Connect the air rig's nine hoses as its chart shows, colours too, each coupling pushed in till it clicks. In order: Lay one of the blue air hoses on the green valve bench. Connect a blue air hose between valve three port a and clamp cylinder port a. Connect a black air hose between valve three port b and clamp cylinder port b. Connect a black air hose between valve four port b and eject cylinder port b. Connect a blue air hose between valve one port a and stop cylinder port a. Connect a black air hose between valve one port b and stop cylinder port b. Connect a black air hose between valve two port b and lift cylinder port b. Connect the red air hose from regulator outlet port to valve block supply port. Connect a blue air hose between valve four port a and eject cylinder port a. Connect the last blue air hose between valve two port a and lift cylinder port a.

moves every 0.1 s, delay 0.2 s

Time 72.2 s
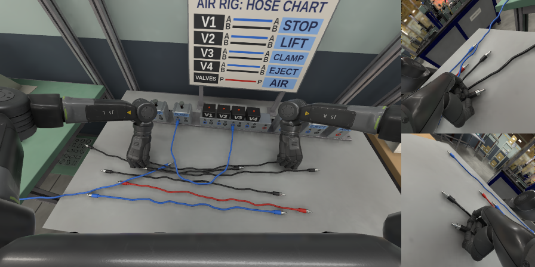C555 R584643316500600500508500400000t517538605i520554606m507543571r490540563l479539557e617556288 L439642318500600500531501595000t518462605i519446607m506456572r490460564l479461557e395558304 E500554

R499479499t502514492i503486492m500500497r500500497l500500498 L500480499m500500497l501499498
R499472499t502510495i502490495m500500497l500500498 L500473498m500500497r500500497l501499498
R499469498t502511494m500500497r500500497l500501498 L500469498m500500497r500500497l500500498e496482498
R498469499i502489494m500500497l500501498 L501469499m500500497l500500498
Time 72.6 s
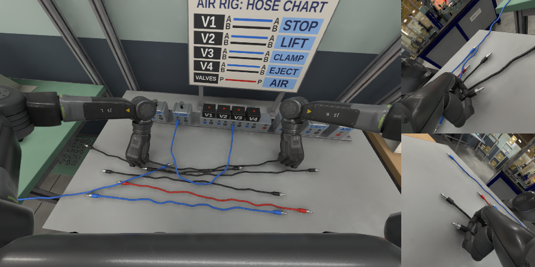C555 R584638315500600500508500400000t517537606i519554607m507544567r490540560l479540554e618554286 L439637318500600500531500595000t518462605i519446607m506456569r491460561l479460555e394554303 E500554

R498478499r500501498l500501498 L501478499m500500497r499499497l500500498
R499489500 Lm500500497l500499498
Rm500501499r499501499l500501499 Lm500499498
L499499500m500499498r500499499l500499499
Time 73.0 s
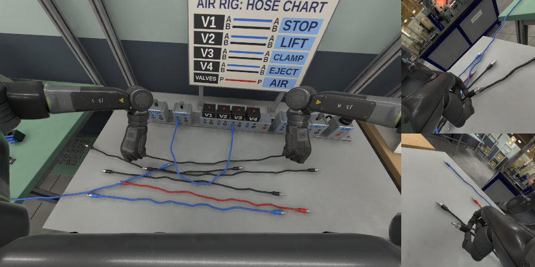C555 R583628316500600500508500400000t517537606i520554608m507544564r491541557l479541552e619551285 L440627318500600500531500595000t518462605i519446607m506456565r490459557l479459552e393549303 E500554

Rr499501499 Lr500498499
R499497494500501500500 L499497496501500500500
R498490482502502499500 L498491489503499500500
R496484468503503498500 L496485480504498501500
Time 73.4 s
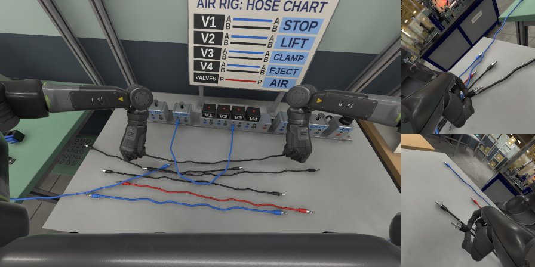C555 R583628316500600500508500400000t517537606i520554608m507545563r490542557l478542551e620551284 L440627318500600500531500595000t518462605i519446607m506455563r490458556l478459551e393549303 E500554

R493480454504503498500 L494482472505498501500
R491481446504502498500r500501499e519492467 L493483466505500501500
R488484442504499498500t502514492i502486491 L493486464505502501500
R485488446504496498500t502517490i502484489 L495489466504505501500
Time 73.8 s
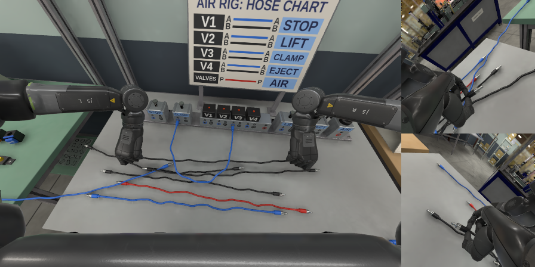C555 R581622303502600504504504400000t517537606i520554608m507545563r490542556l478542551e626548273 L438622310499600505529495596000t518462605i519446607m506455563r490458556l478458551e386546297 E500554

R481491455504491498500t503519488i503482488 L500491475503510501500
R478493472505486498500t503521486i504481486 L507493487503515501500
R477495496505482499500t504523484i505479484 L514495506503518501500
R478497518505480500500 L519497522503520501500e525493524
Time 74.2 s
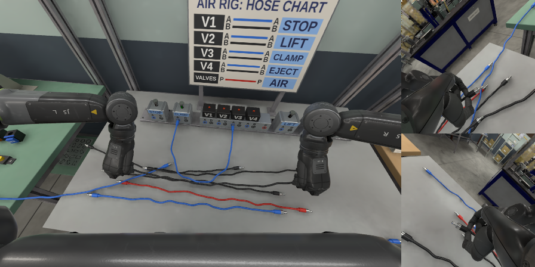C555 R574617284505599512515512402000t517537606i519553608m507545563r490543556l478542551e629548269 L438617299498599512540489591000t518462605i519446607m506455563r490458556l478458551e383544295 E500554

R479498534504480500500 L522498534503520500500e531492526
R481499542505480501500t503519488i504483488m500501499r500501499l500500499 L524499539503521499500
R481499544505480502500t502515491i503486491m500501498l500501499 L524500540502521499500
R482500543504479502500t502511494i502489494e477494528 L524500538501521499500
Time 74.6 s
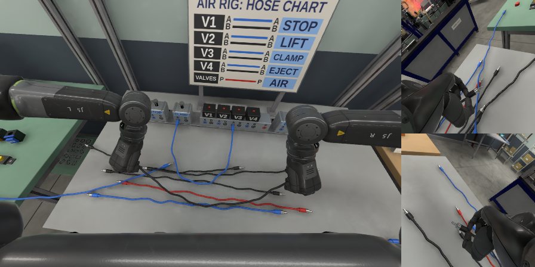C555 R567617292502598519537517409000t517538606i519553607m507545563r490543556l478542551e621546283 L445616308501599516560487579000t518462605i519446607m506455563r490458556l478458551e394541304 E500554

R481500539503479502500t502512493i502488493 L523501534501520500500
R481501537503479502500i502489493m500500501l500499500 L523501531501521500500
R481501533503479503500 L523502528500521500500
R481502529502479502500l501499501 L524502524499521500500
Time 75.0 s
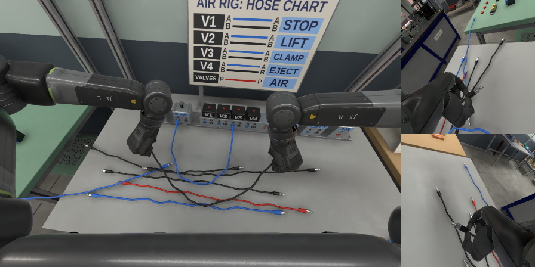C555 R560617308493597523560522423000t517537606i520553608m507546561r490543555l478543550e613544293 L454617322506599516579486559000t518462605i519446607m506455563r490458556l478458551e406541310 E500554

R481503525501479502500t502513493i502488493r500500501 L523503520499520501500
R481504522500479502500t502512493i502489493 L522503517498521502500
R481504520499479502500 L521504515498521502500
R481506518498480501500 L522506513497521502500
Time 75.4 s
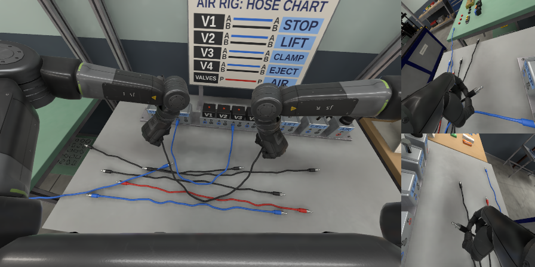C555 R552618320484597521578525443000t517537606i519553608m507546562r490543556l478542551e606544299 L464618331509599512593487535000t518462605i519446607m506455563r490458556l478458551e416542315 E500554

R480509519498480501500e481501514 L522510514497520503500
R481513520497480502500e481502513 L522514515496519503500
R482518523495481502500 L521519518495518503500
R485522524494484502500t502514492i503487492 L520523520494516502500
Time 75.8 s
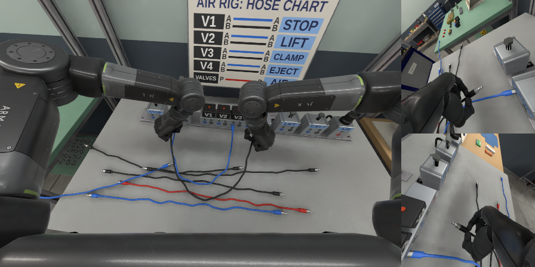C555 R545621327478597513590525466000t517537606i519553608m507546562r490543556l478542551e598545304 L472621337508600505599492509000t518462605i519446607m506455563r490458556l478458551e427544318 E500554

R489523521495489501500t502513493i503488493 L515524518494512501500
R493519516496493501500t502515491i503486491 L510520513495507500500
R496511507t503518489i504484489 L504511507498504500500
Rt503519488i504483488
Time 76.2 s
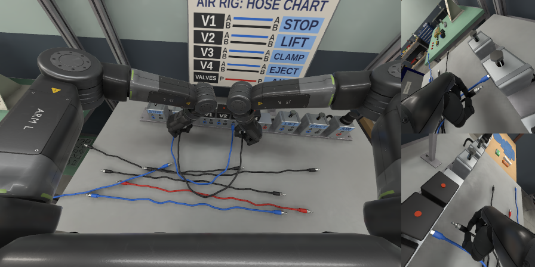C555 R539630335474597500595526482000t517537606i519553608m507546562r490543556l478542551e591549308 L480630343505600495599494490000t518462605i519446607m506455563r490458556l478458551e437550319 E500554

Rt502514492i503487492m500500499r500500499l500501499 L499499499
R500499499t502512493i502489493
R500499500m500499500
R500500503500502500500m500500501 L500502502498498500500
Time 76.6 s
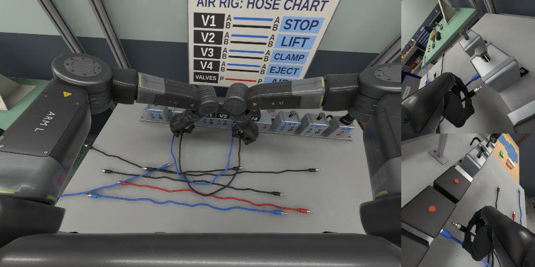C555 R539632337474596499595526483000t517537606i519553608m507546562r490543556l478542550e591550309 L480632345505600494599495488000t518462605i519446607m506455563r490458556l478458551e438551319 E500554

R501501506501504500500 L501505505496496501500
R501502508502504500500 L502505507495496501500
R501501508 L501502507
R500499507 L501500507
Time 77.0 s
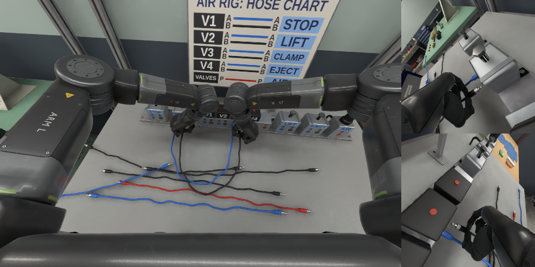C555 R539632339474596500595526480000t517537606i520553608m507545563r490543555l478543550e590551309 L481634346504599490599495491000t518462605i519446607m506455563r490458556l478458551e440553319 E500554

R500498507 L500499508
R500498507 L500499508
R500498509t502513493l500499501 L500498508
R500498509t503515491i502486490 L500499509
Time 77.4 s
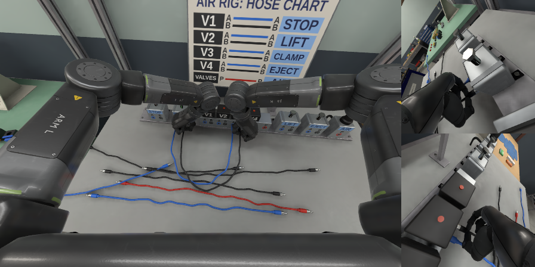C555 R540633341474596501594526480000t517537606i520554608m507545563r490543555l478543550e590551310 L481634349504599488600495492000t518462605i519446607m506455563r490458556l478458551e442554319 E500554

Rt503517490i502484489 Lt503479486
R500499508t504519488i503482487 L499500508
Rt505522486i505480485
Rt505523484i505478483 Li505522484
